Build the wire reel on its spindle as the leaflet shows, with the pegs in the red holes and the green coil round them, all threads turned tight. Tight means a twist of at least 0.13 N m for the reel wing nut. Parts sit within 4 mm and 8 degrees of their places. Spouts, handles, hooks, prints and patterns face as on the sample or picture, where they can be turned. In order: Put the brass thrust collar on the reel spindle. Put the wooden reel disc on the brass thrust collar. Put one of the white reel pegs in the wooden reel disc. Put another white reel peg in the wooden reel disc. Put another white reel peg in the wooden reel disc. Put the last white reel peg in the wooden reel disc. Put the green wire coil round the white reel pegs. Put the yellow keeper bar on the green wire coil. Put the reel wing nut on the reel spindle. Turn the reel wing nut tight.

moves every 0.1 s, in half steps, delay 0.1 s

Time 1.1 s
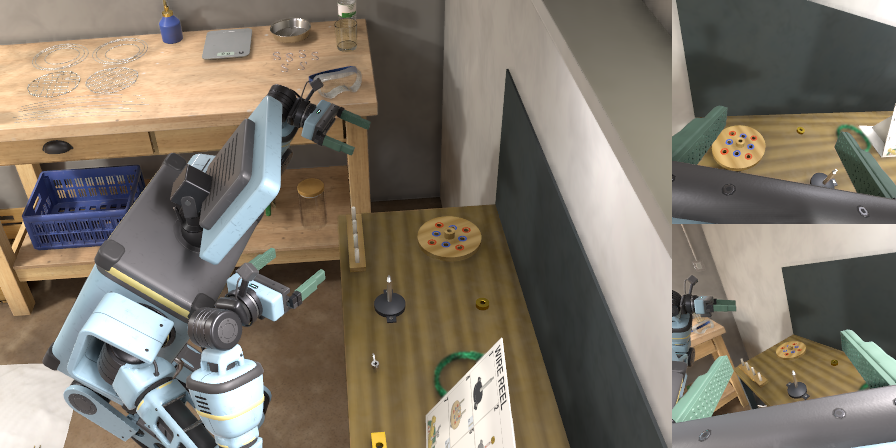C540 R468749522561506579579496439110e436816447 L499763644589530466465496406110e436811702

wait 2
L504496501498500498500
L509490502495498497500
L515484503491496494500
L519478504486496491500
L524472507483496489500e507508496
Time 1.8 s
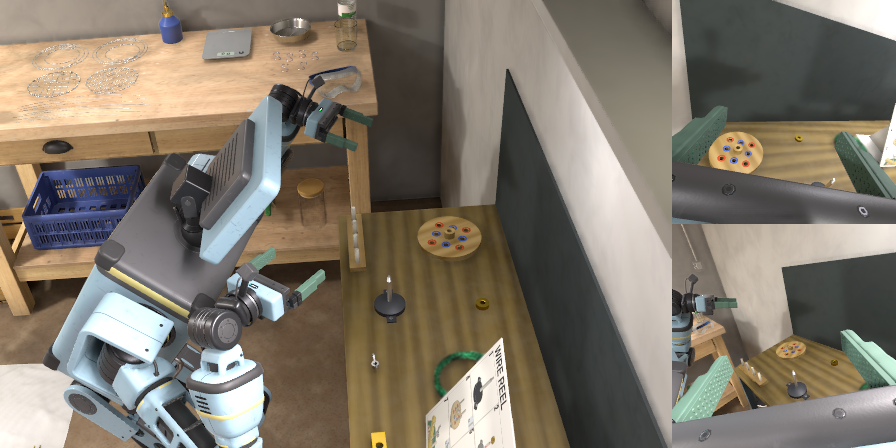C540 R468749522561506579579496439110e436816447 L501760644591525466467493406110e436811702

L531466510481494486500e513506493
L535460511478492484500e513506495
L535456513477492480500e513506493
L538452514475494477500e512508491
L538448516472494475500e516510490
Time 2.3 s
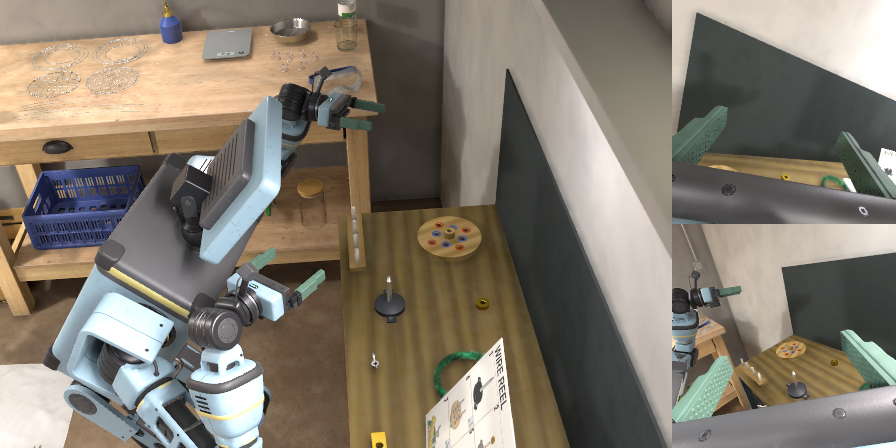C540 R468749522561506579579496439110e436816447 L509751647595507468470480407110e439812700

L539446518474494473500e516508490
L539444518473494471500e518508490
L536444517475496469500
L534444513476498466500
L529444510480500465500
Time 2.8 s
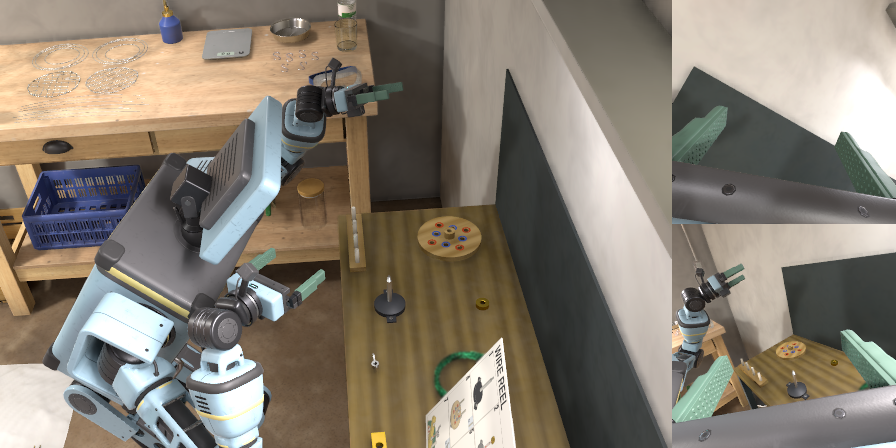C540 R468749522561506579579496439110e436816447 L521734652593471476466464413110e443814698

L525446503482504463500
L522450495486506462500e527508484
L516458486492510463500e522502487
L511464475498512464500e524502487
L509472463501516465500e527500484
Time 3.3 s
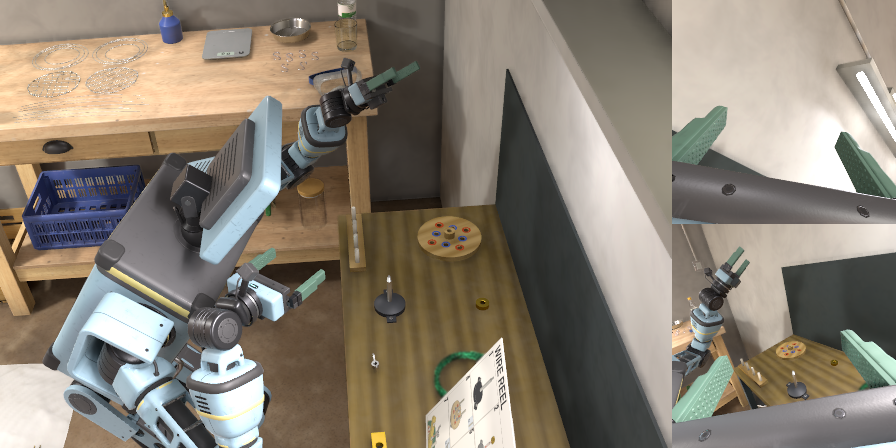C540 R468749522561506579579496439110e436816447 L527721651576439476449468420110e450815695

L508480449507520468500e529498484
L508490439515522472500e529496484
L507504429520524477500e528492486
L510518420526526480500e528490486
L514534413534528487500e528488486
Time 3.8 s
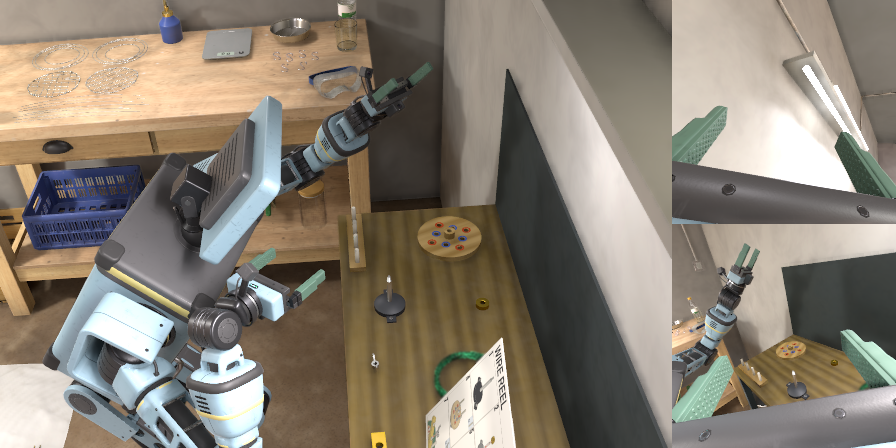C540 R468749522561506579579496439110e436816447 L529717637553426458429490430110e458814690

L518548410538528494500e526486486
L523566407544526503500e524484487
L526582413549522508500e524482487
L532598420552520514500e522482489
L538612429554516521500e522480489
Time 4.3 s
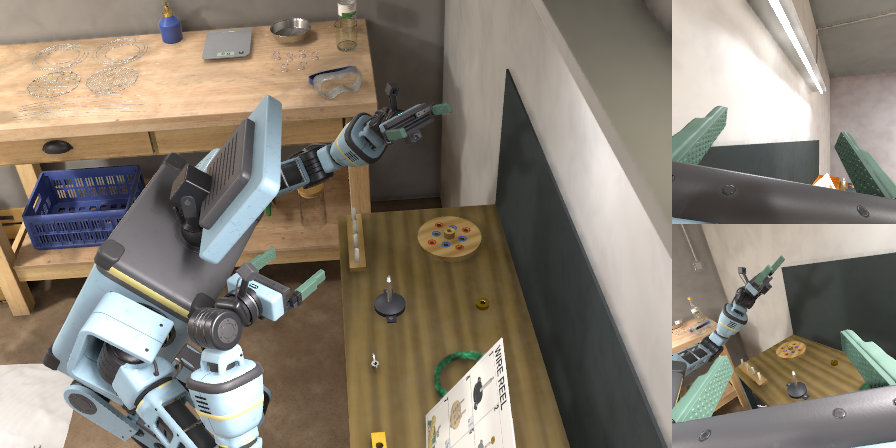C540 R468749522561506579579496439110e436816447 L535735610534452419413516454110e465811686

L539618445555510527500e520478490
L541624461556506531500e518478490
L543626479554500533500e518476490
L544624497553494536500e517474492
L544618515553488536500e515476493
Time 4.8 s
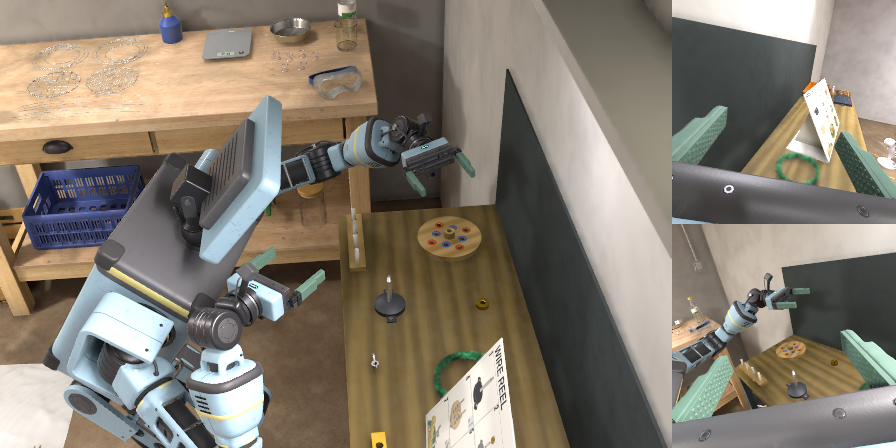C540 R468749522561506579579496439110e436816447 L546769598533507406406510467110e471806683

L541608530548484535500e514480491
L538596543546478535500e512480491
L534586552542474534500
L531574559539472531500
L528564564534472527500
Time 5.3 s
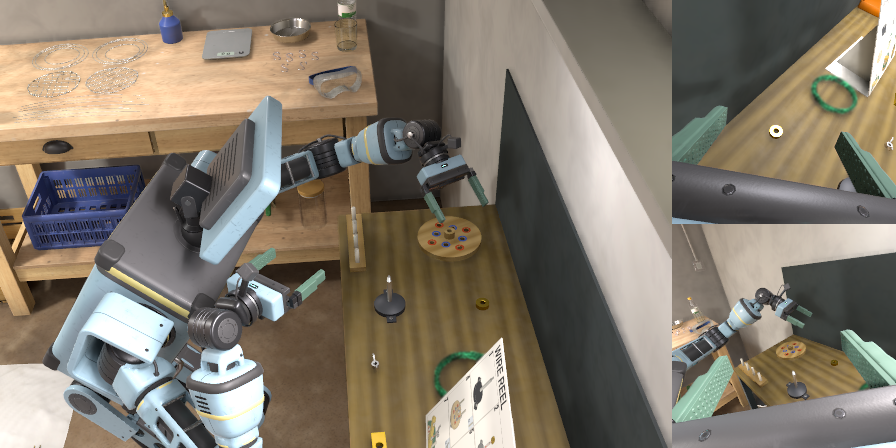C540 R468749522561506579579496439110e436816447 L556794607538553424411498454110e474800681

L522552563532472524500
L517542560527472521500
L512532557524472515500
L509524553521476514500
L508518545517480511500
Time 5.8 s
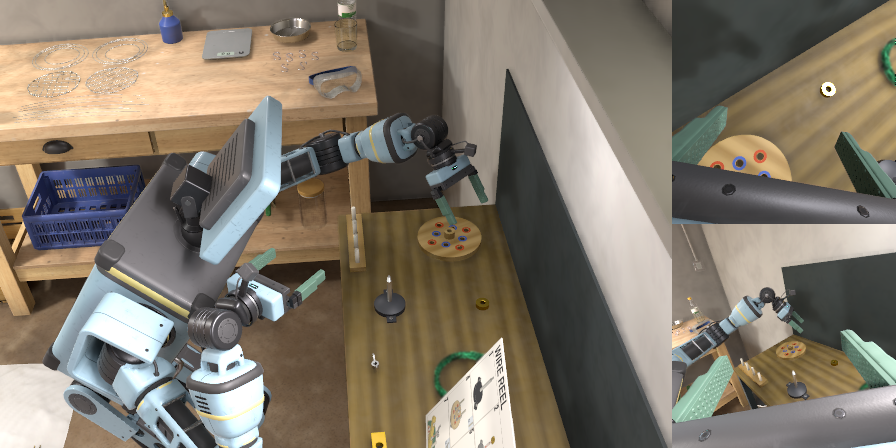C540 R468749522561506579579496439110e436816447 L562808624540579454428496431110e476795680

L506514536512484510500
L503510526509488506500
L501504514507492503500
L500502508
hold
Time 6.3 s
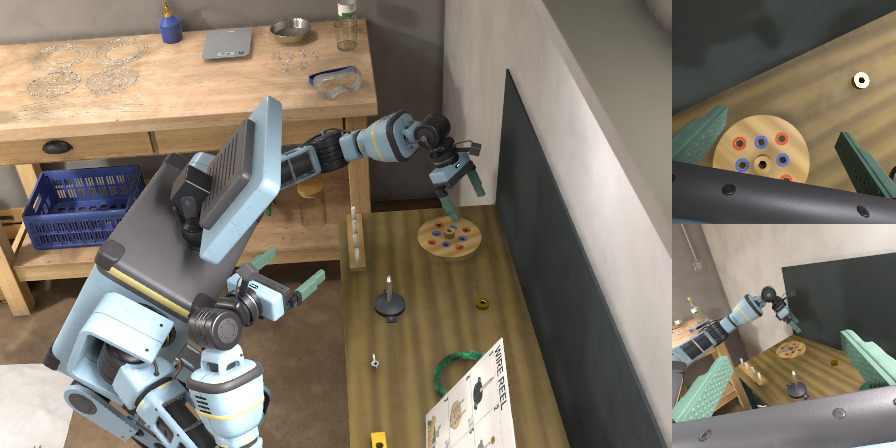C540 R468749522561506579579496439110e436816447 L563811633540586469438500421110e477794679

hold
L502502500
L507510503
L511520502
L512532481
L511542455
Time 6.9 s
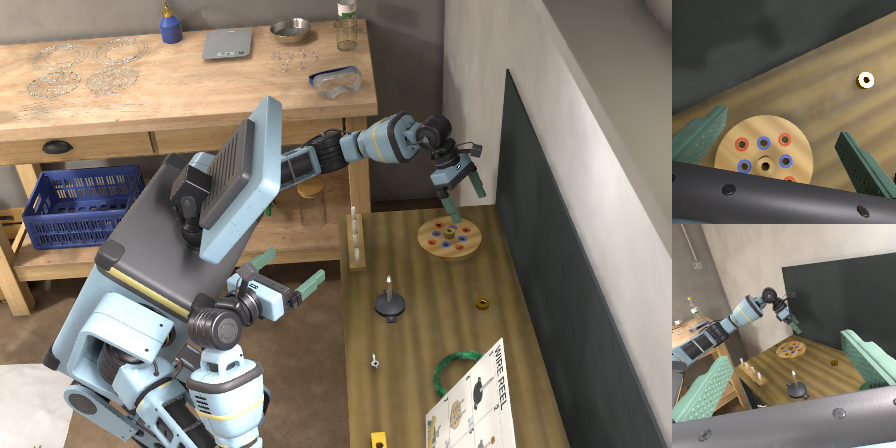C540 R468749522561506579579496439110e436816447 L565814633539587469438500421110e477794679

L506546431
L500542414500500500460
L497536409500500500460
L496534405500500500460
L495530407
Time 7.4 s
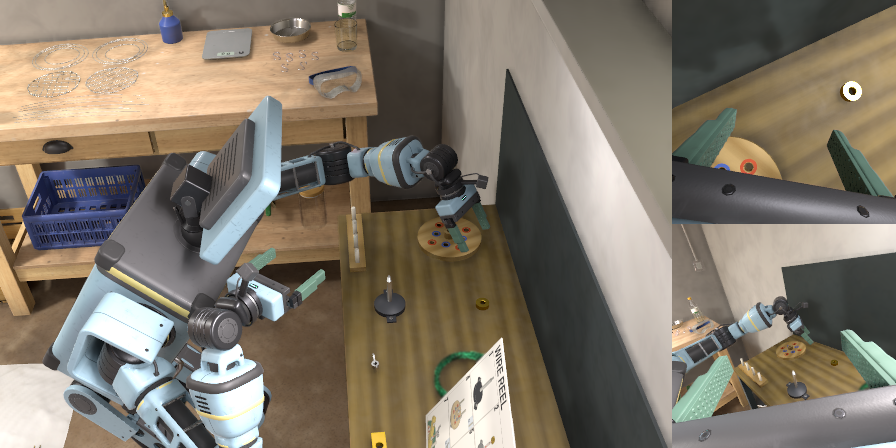C540 R468749522561506579579496439110e436816447 L566825614539587469438500421086e482800671

L492528406
L492526414
L494524426
L497516446
L497510466
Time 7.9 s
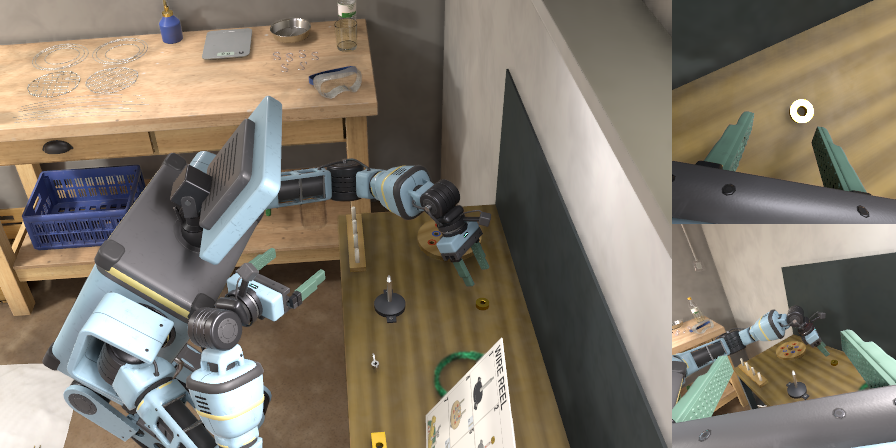C540 R468749522561506579579496439110e436816447 L564832590539587469438500421060e488804659

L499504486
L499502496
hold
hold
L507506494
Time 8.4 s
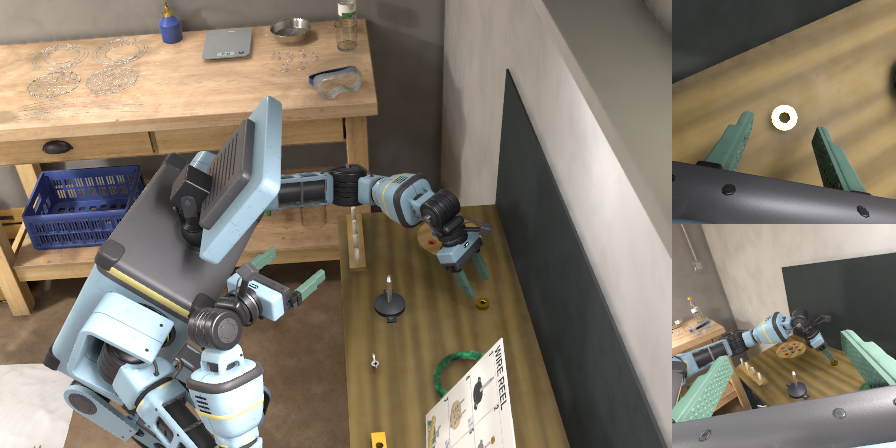C540 R468749522561506579579496439110e436816447 L563834586539586469438500421060e489805656

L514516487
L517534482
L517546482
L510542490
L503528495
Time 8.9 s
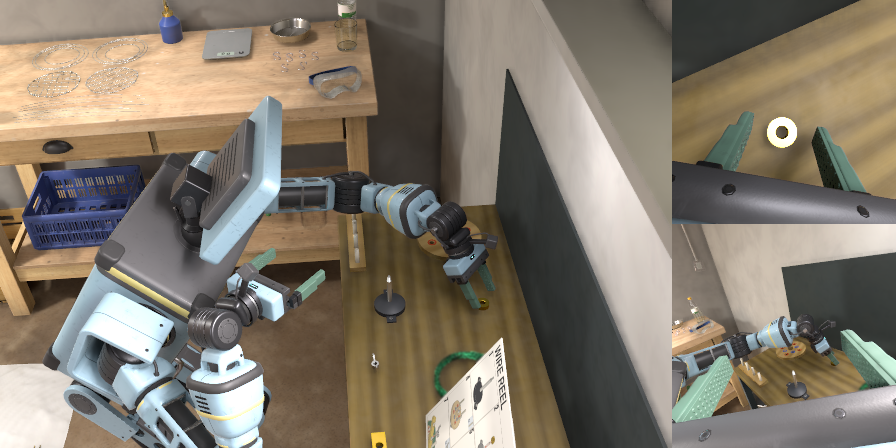C540 R468749522561506579579496439110e436816447 L567842582539587469438499421060e490807652

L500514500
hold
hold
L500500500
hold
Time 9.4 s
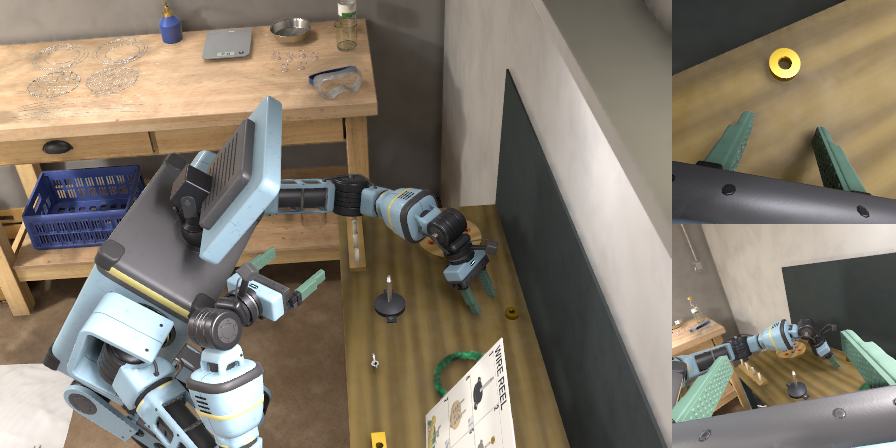C540 R468749522561506579579496439110e436816447 L567844582539586469438500421060e490809651

L500500500500498500500
L505496497500492500500
L512494491500484500500
L519488486500476498500
L523484483499470496500
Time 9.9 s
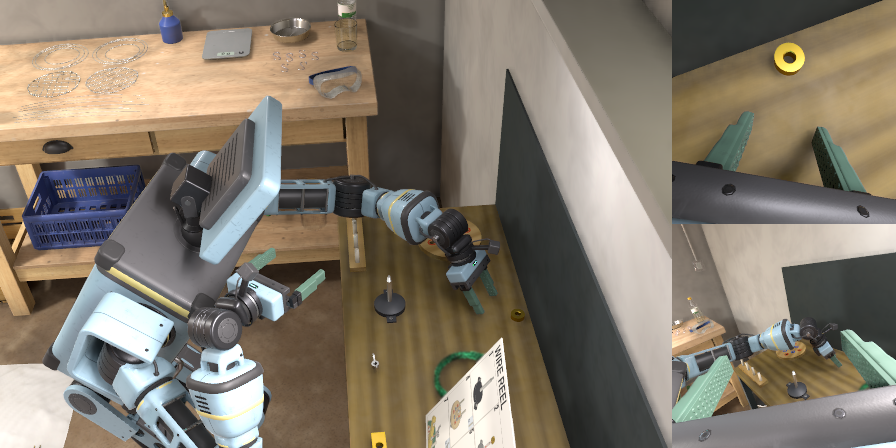C540 R468749522561506579579496439110e436816447 L569844581542586472445500416060e491809649

L525480484499466496500
L525480484500466498500
L523480485500466498500
L521478485499466496500
L521476485499466496500
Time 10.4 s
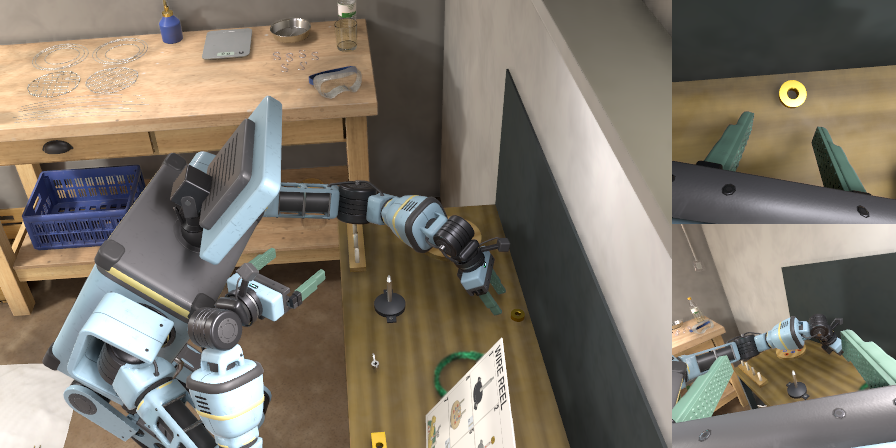C540 R468749522561506579579496439110e436816447 L575839577550585485471500404060e494806639

L521476485500466498500
L516480488500472498500
L512484491500478498500
L507492496500488498500
hold
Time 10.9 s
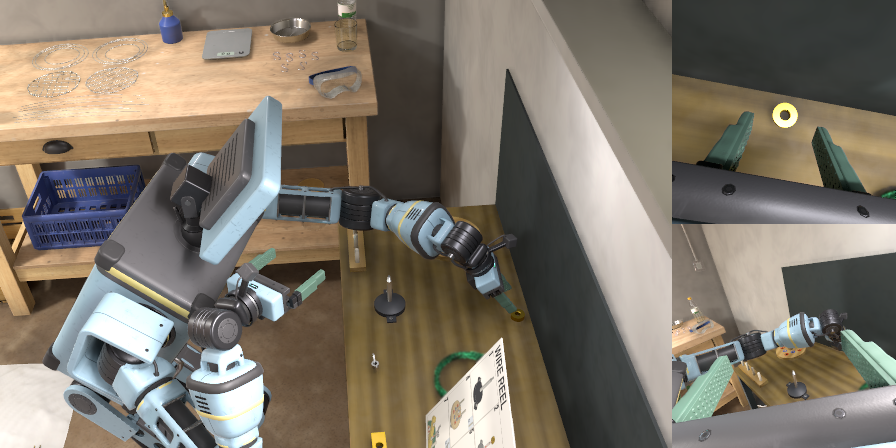C540 R468749522561506579579496439110e436816447 L580833573554584500500499400060e496801627

hold
L510510498
L520522496
L527538494
L530548498
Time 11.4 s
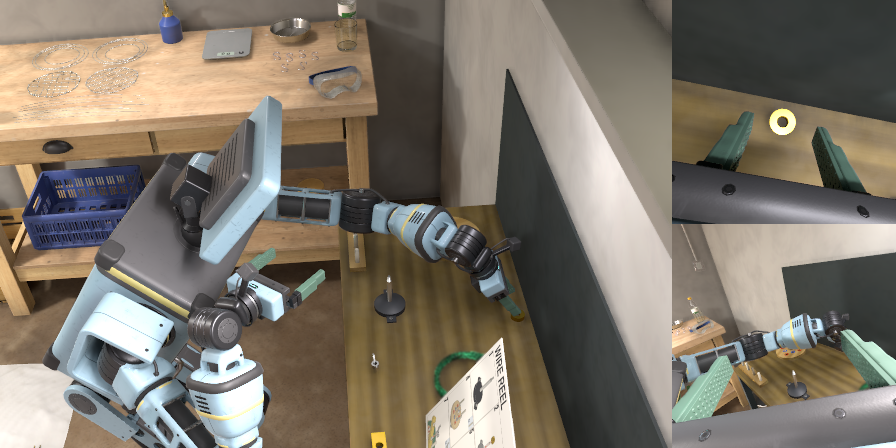C540 R468749522561506579579496439110e436816447 L582835573554584500501500400060e496801624

L520546498
L508534498
L502518500
hold
hold
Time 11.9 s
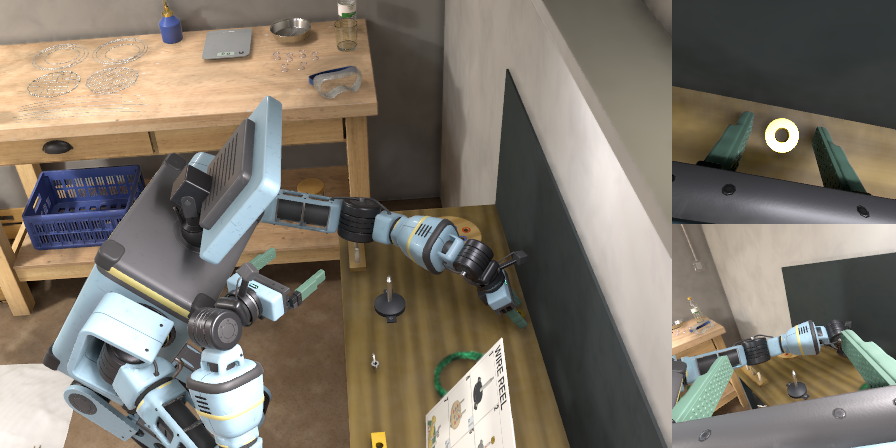C540 R468749522561506579579496439110e436816447 L587845572555584500501499400060e495803619

L498500500500500500463
hold
hold
hold
hold
hold
